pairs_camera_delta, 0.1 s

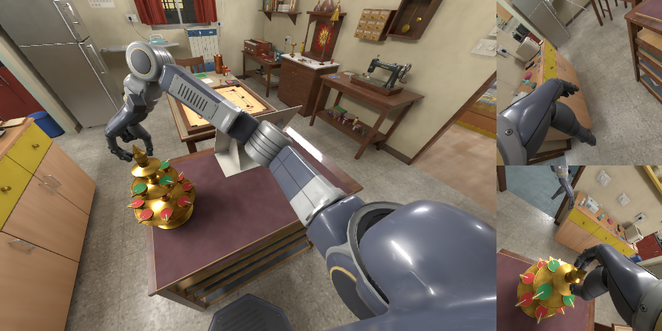R -301 -32 454, 0 71 71, -97 19 -18, 35, tips 14 22 124, 24 72 125, 6 72 125, -9 40 61, -21 40 56. L -671 294 357, 0 70 71, 50 62 -61, 96, tips 15 12 123, 21 -106 124, 4 -106 125, -13 -107 122, -28 -104 102. Base. Head -25 45. Camera 1445, 0 -71 -71

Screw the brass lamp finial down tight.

R: position x=-1 y=-1 z=-1 rotation rx=+0.0 ry=-15.1 rz=-14.6 grip=-11 thumb thumb_x=+1 thumb_y=+5 thumb_z=+0 index index_x=-1 index_y=-9 index_z=+0 middle middle_x=+0 middle_y=-5 middle_z=+0 ring ring_x=+0 ring_y=+0 ring_z=+5 little little_x=+0 little_y=-1 little_z=+4 | L: position x=+0 y=+0 z=+0 rotation rx=+0.0 ry=+0.0 rz=+0.0 | base forward=+0 left=+0 turn_left=+0.0
